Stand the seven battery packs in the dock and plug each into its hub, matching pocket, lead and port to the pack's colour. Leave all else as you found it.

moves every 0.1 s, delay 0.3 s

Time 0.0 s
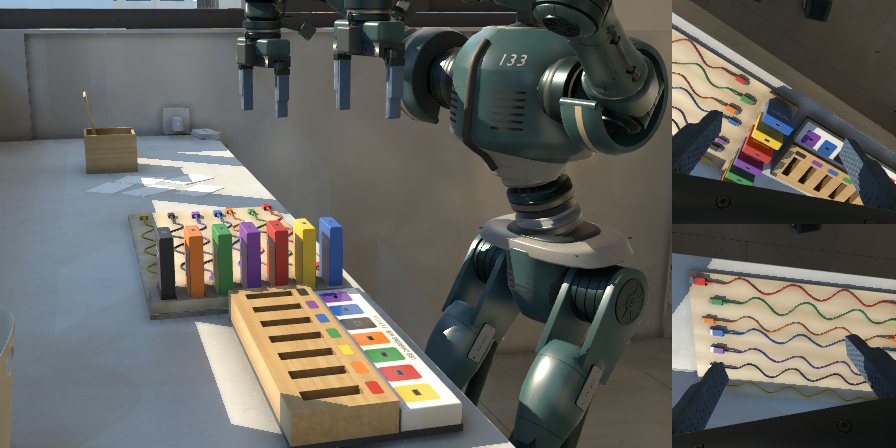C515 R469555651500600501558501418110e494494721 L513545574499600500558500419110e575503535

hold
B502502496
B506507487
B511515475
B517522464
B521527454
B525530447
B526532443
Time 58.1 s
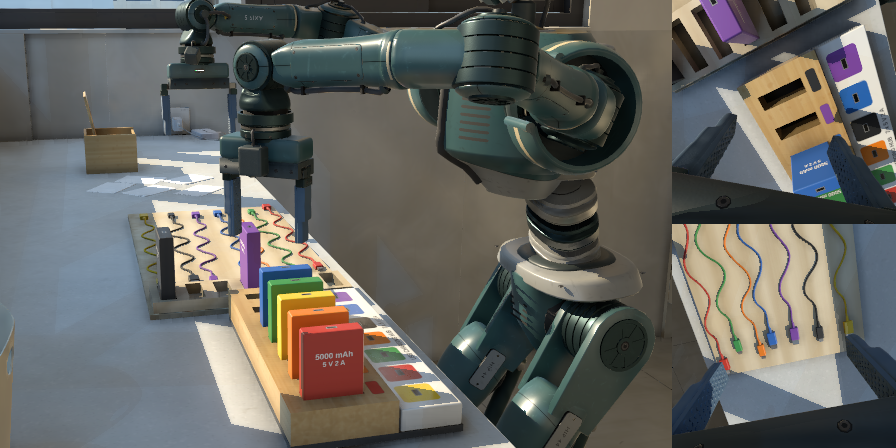C515 R437568672503600491404500472110e501518713 L478579531500600500587500450085e539519491

L489502535500530500500
L490502533500529500500
L492501525500523501500e486499517
L495500516500515501500
L498500508501507500500
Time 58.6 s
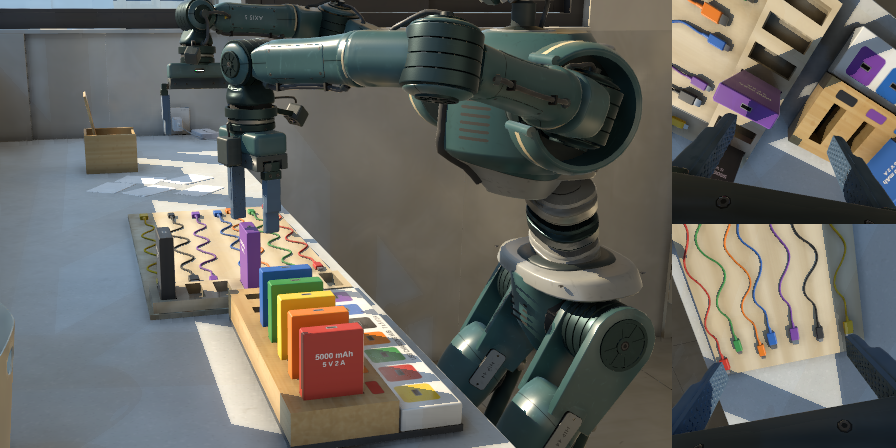C515 R437568672503600491404500472110e501518713 L472580550500600500546499411085e527521502

L499500502
L500500499500500500500
hold
L500501500
L500506500
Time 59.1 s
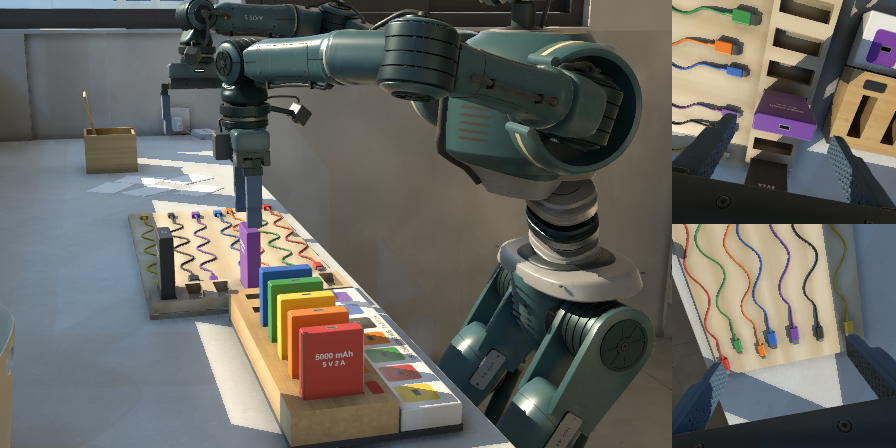C515 R437568672503600491404500472110e501519713 L470580556500600500527500404085e525521505

L500513500
L500521500
L500525500
L500523500
L500516500
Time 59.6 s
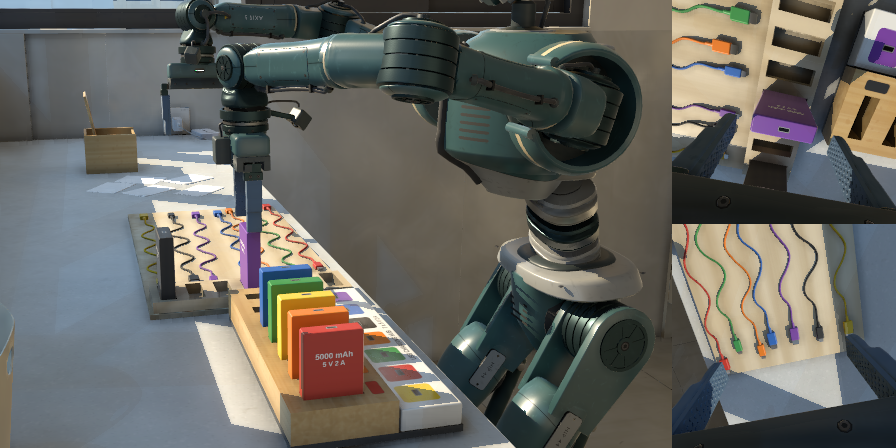C515 R437568672503600491404500472110e501519713 L470583556500600500528500404085e524523505

L501509500
hold
L500500500
hold
L500499500500500500460
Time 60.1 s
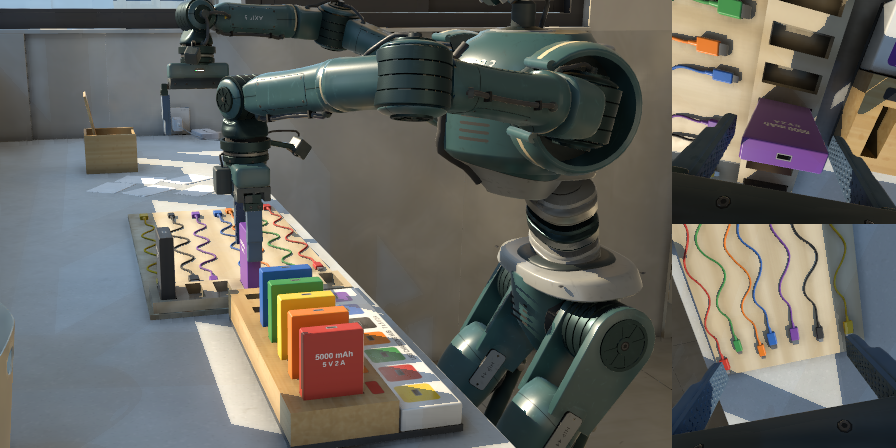C515 R437568672503600491404500472110e501519713 L470592556500600500528500404085e523527505

L500499500500500500460
L500500500500500500460
L500500500500500500460
L500500500500500500460
L500500500500500500490
L500500500500500500490
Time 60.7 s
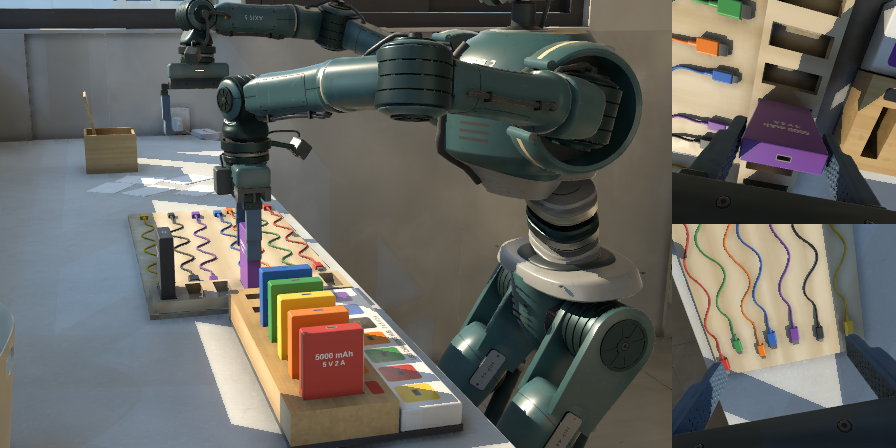C515 R437568672503600491404500472110e501519713 L470592556500600500528500404063e523526505

L500499500500500500490
L500496500
L500486500
L500476499
L501471493500495500500
L503473486500490500500
L506482476500482500500e516487486
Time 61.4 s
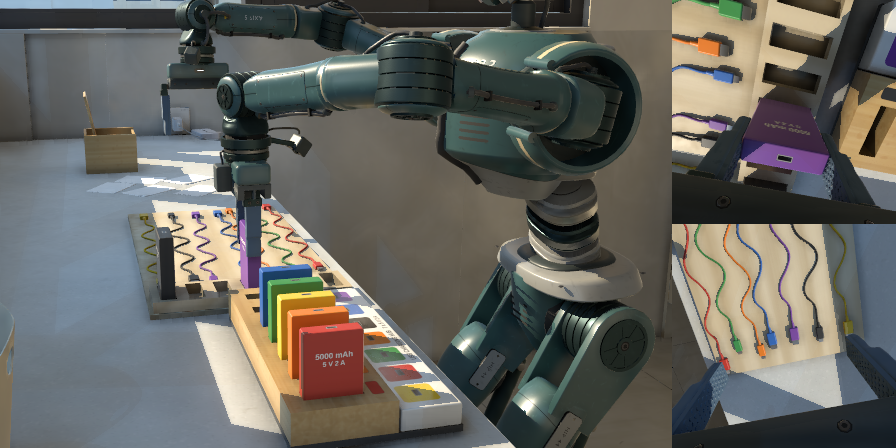C515 R437568672503600491404500472110e501519713 L470588556500600500528500404061e524524505

L509491468500476500500
L510497465500472500500
L510500468500471500500
L508500472499470499500
L508500477499470499500
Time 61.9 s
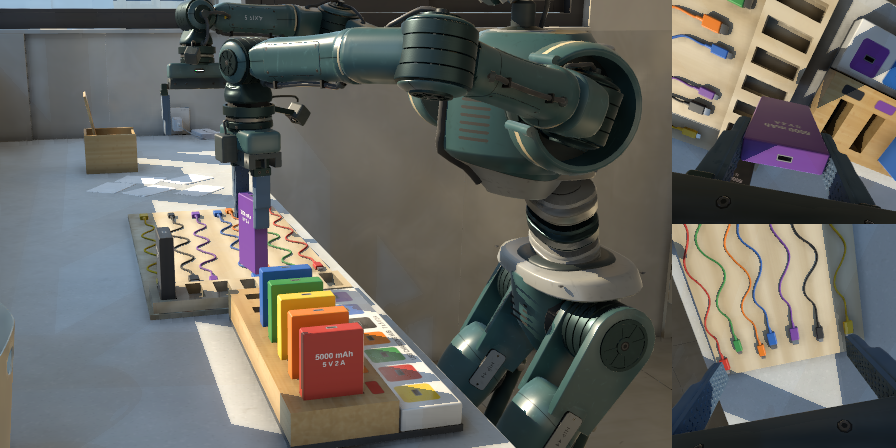C515 R437568672503600490404500472110e501519713 L473579546500600500550500413061e530520499

L507500479500470500500
L508500480500470500500
L508500480499470500500e514497491
L507500481499470500500e514496492
L507500480500469500500
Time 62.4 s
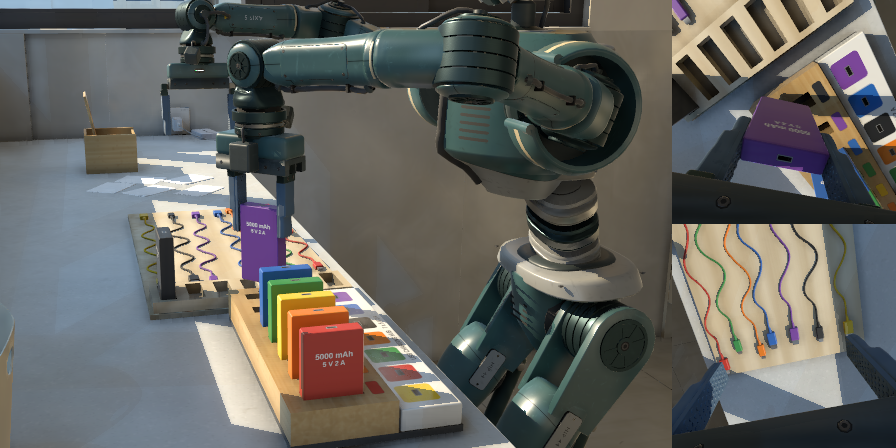C515 R437568672503600490404500472110e501519713 L478579531500600500590500457061e541520490

L507500481500470500500
L507501483500474500500
L505503487500480500500
L503503492500488500500
L501503496499494500500
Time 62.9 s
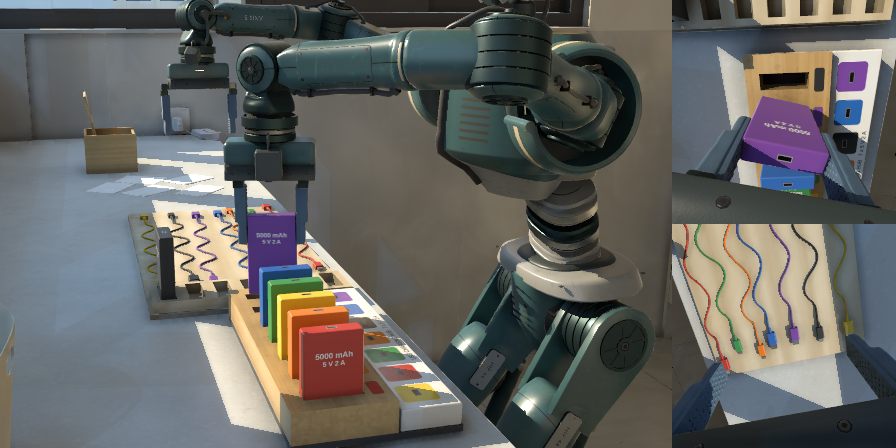C515 R437568672503600491404500472110e501519713 L482579521500600500599500511061e548520485

hold
hold
hold
L501502500501500500500
L501506501
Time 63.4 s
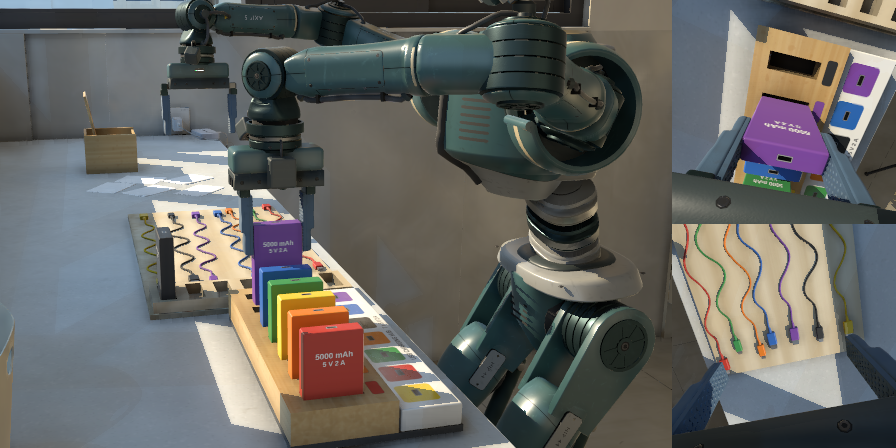C515 R437568672503600491404500472110e501519713 L483581517500600500596500527061e550520484

L501511501
L500514500
L500515500
L501517500
L501516500
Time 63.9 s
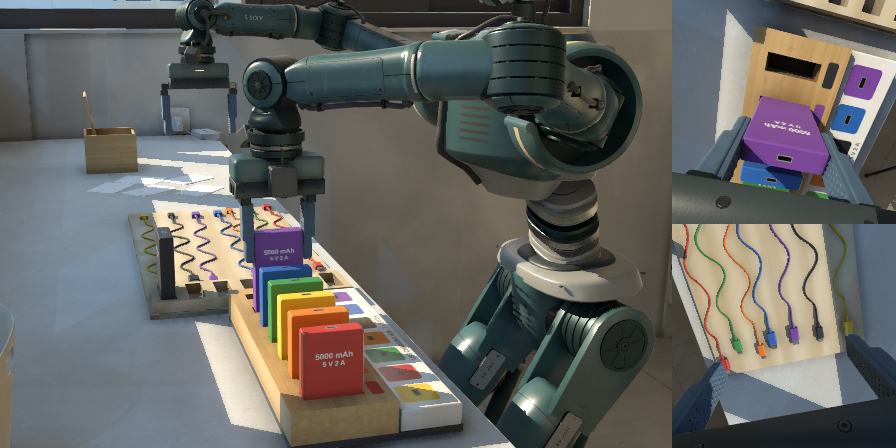C515 R437568672503600491404500472110e501519713 L483584518500600500596500527061e550521484

L501513500501500499500
hold
hold
L501518500e498503500
L501527500
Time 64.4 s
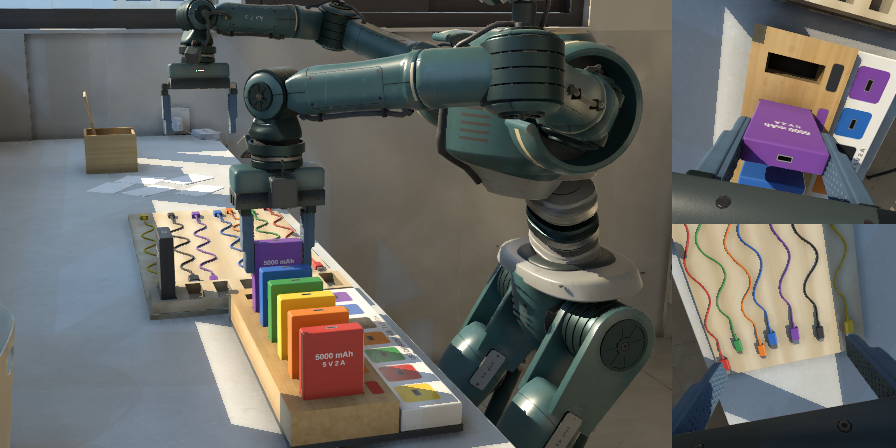C515 R437568672503600490404500472110e501519713 L483587518499600500596501527061e550523484

L501529500
L501524500
L501518500
L501517500
L501510500
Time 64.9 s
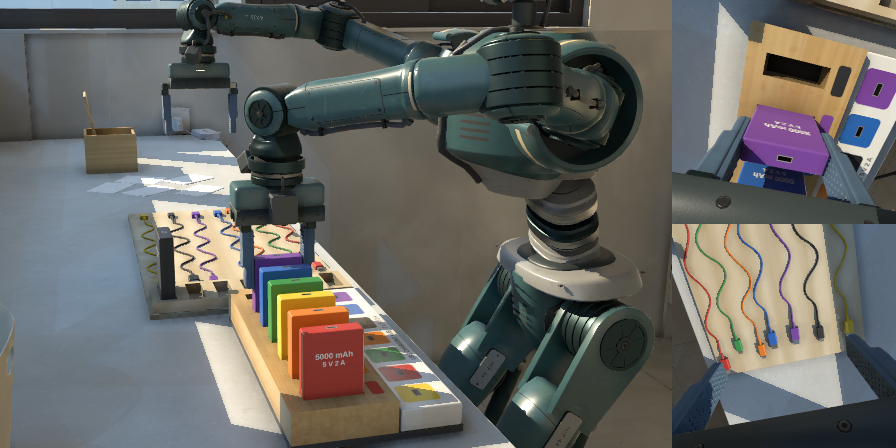C515 R437568672503600490404500472110e501518714 L483592518499600500596501528061e549524484

L501503500
L501502501
hold
hold
hold
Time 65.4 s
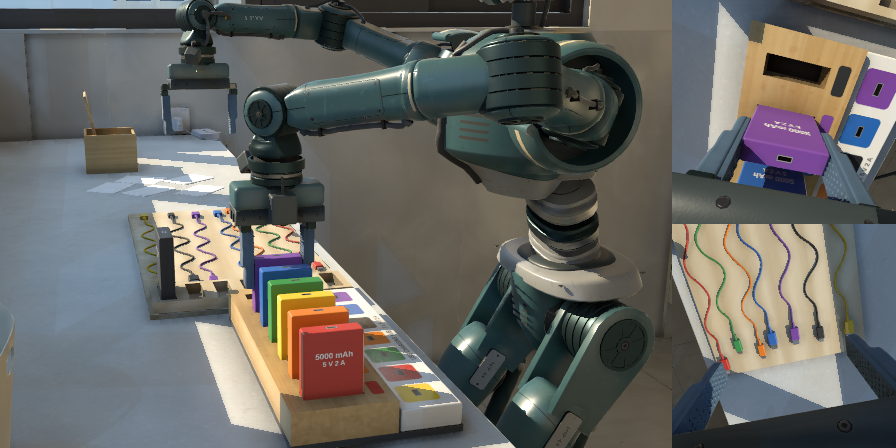C515 R437568672503600491404500472110e501518714 L483592518499600500596501528061e549524484

L501502501500500499525
hold
hold
hold
hold
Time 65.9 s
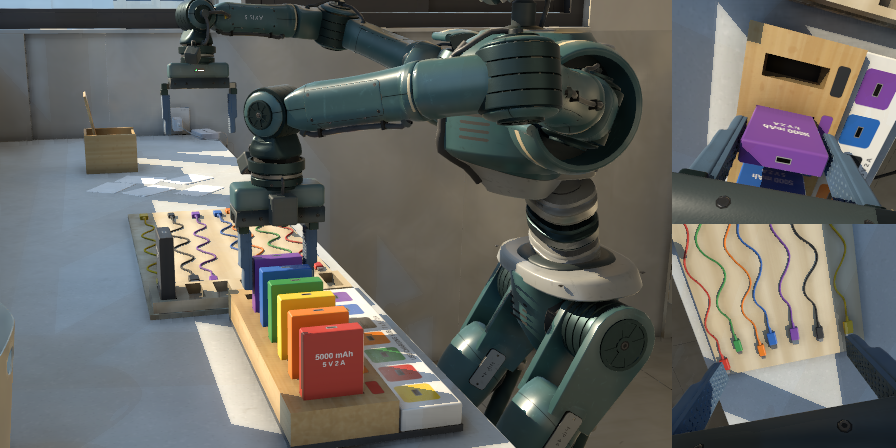C515 R437568672503600491404500472110e501518714 L483592518500600500596500528076e549524484

hold
L500498500
L500490500
L499480500500501501500
L495471503500505501500
L490468507500510500500
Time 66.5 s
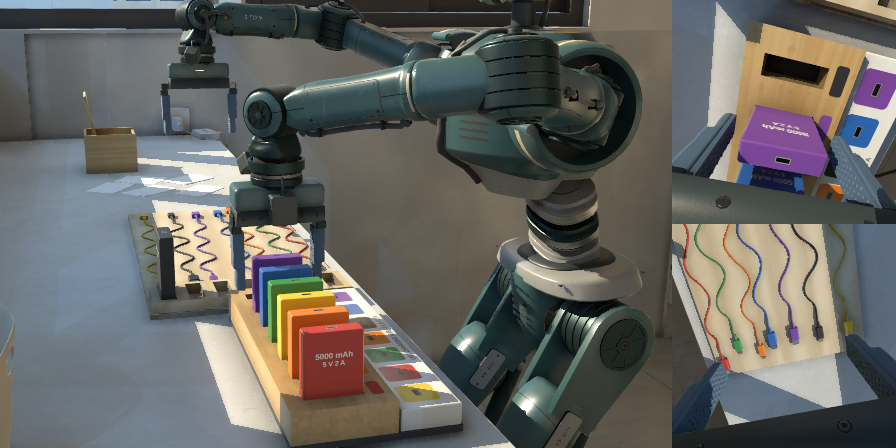C515 R437568672503600491404500472110e501518714 L484591518500600500596500528086e549524484

L482477513500519499500e482489514
L476491518500526499500e475494518
L472499521500531500500e472499520
L471501522501532500500e472502521
L470502522501532500500
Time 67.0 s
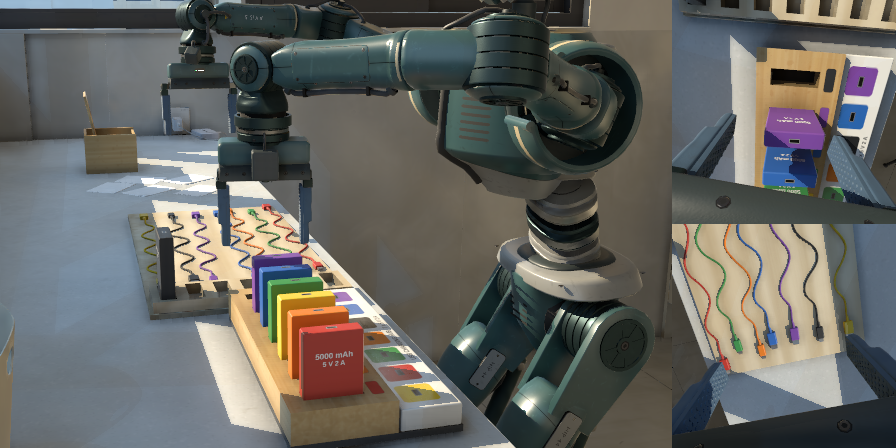C515 R437568672503600491404500472110e501518714 L478579522500600500600500507086e546520487

L470502522500532501500
L470502521500532501500
L471501521500532501500
L471502521500532501500
L471502522500532501500
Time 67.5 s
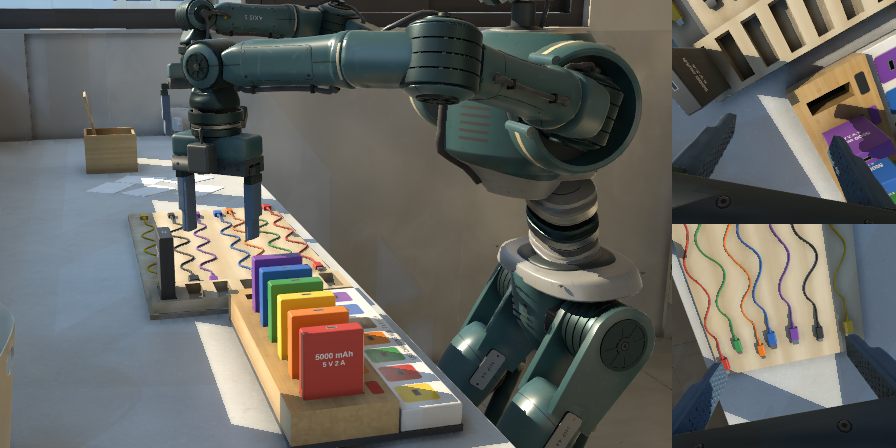C515 R437568672503600491404500472110e501518713 L460579534500600500584500446086e527521501

L471502521500531500500
L473501519500530500500
L480501515500523501500
L487500510500515501500
L493501504500507500500
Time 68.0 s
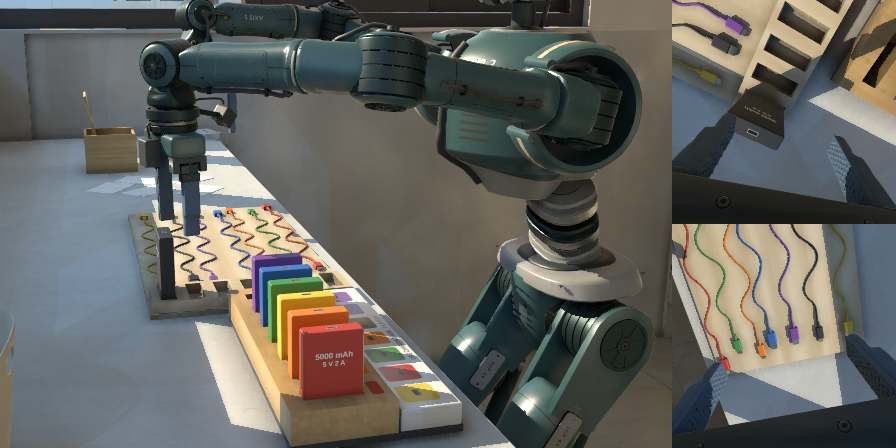C515 R437568672503600491404500472110e501518713 L445580545501600500541500409086e515526519

hold
L500500500
L500499500500500501500
hold
L500500500
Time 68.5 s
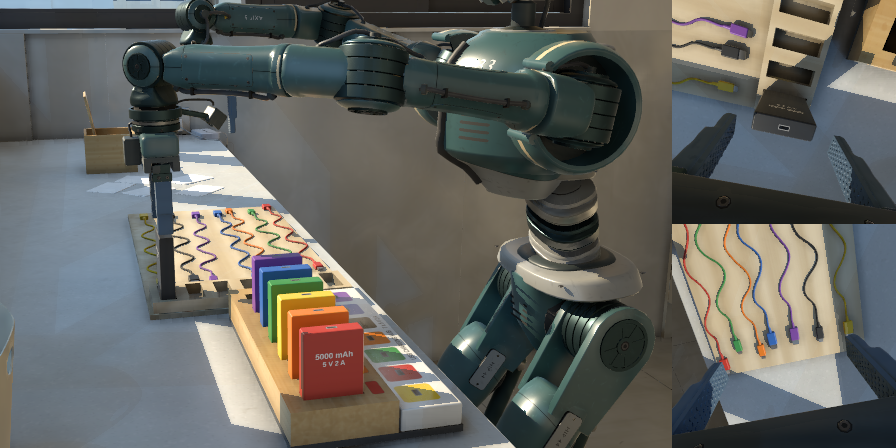C515 R437568672503600491404500472110e501518713 L441580547501600500528500404086e512527525

L500501500
L500506500
L500513500
L500521500
L499526499
L499524499
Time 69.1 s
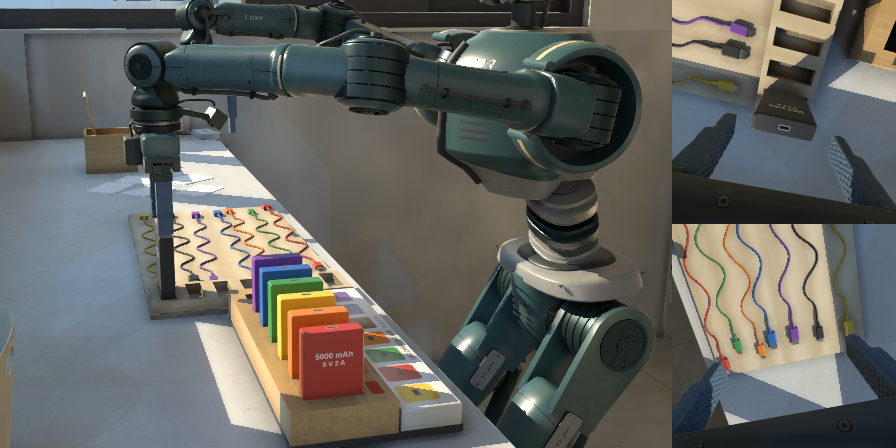C515 R437568672503600491404500472110e501518713 L441581547500600500528500404086e512527524

L500517500
L500508500
L500503500
hold
hold
